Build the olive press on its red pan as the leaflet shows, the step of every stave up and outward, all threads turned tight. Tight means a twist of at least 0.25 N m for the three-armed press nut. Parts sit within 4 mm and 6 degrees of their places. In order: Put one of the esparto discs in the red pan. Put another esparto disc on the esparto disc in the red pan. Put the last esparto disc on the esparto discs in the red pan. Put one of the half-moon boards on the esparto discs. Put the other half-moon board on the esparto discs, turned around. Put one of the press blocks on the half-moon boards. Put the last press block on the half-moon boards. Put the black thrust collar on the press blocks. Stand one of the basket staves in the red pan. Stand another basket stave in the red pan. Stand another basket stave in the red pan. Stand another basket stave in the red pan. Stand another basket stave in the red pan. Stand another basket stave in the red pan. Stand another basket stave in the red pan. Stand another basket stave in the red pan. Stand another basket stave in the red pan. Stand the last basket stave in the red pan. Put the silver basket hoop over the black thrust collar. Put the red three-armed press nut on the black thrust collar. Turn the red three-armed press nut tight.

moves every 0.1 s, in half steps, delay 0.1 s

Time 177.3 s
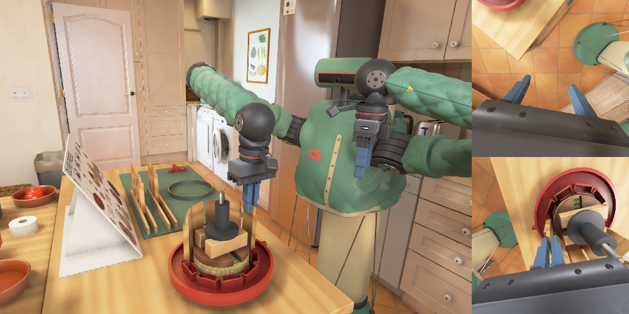C516 R509582412499600501418500443006e469506531 L577556416500600500554500584076e690536376

hold
hold
R501496504
hold
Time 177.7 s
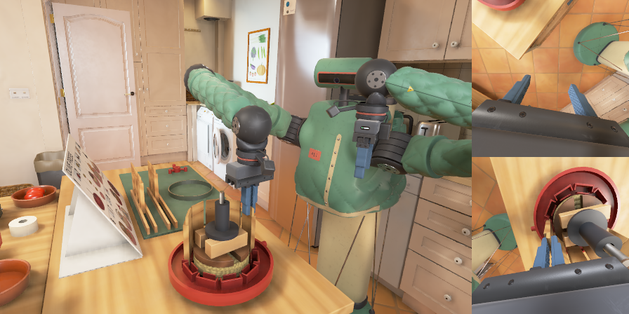C516 R509583412500600500418500443006e469506531 L578556416500600500554500584076e691536376

hold
R499496504
R497496505
hold
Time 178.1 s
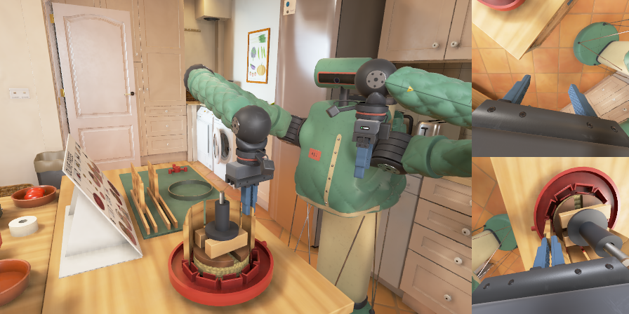C516 R509583412500600500418500443006e468506532 L577556416500600500554500584076e690536376

hold
hold
R499496504500500502520
hold
R499494502
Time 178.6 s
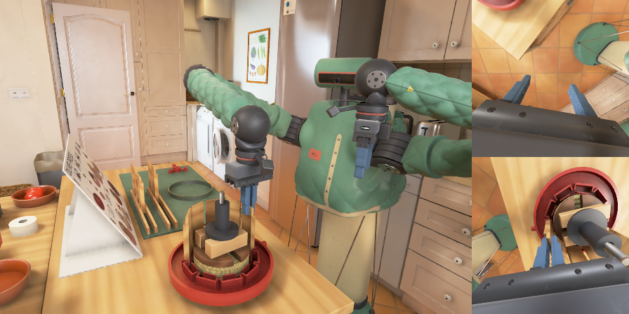C516 R509583412501600499418500443019e468506532 L578556416500600500554500584076e690536376

R500492502
R503478503e511496485
R503456503e512488491
R501426504e515480494
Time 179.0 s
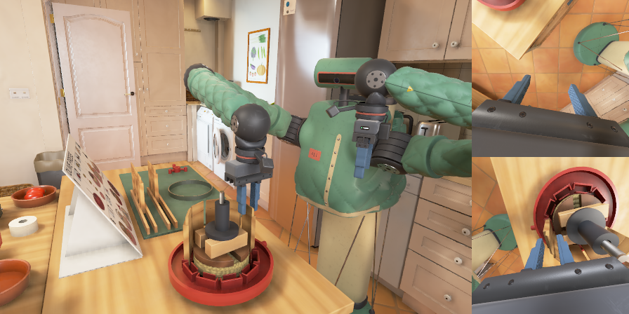C516 R509580412500600500418500443026e469503532 L577556416500600500554500584076e691536376

R499400504e518472498
R501382504e524466496
R499376504e526466496
R490392511e520472499
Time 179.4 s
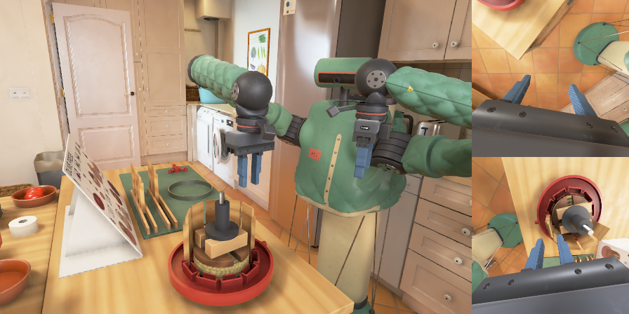C516 R509557412500600500418500443026e474494535 L577556416500600500554500584076e691536376

R476412520
R455446537500502500500
R432478553500504500500
R415508565502504500500e461518550
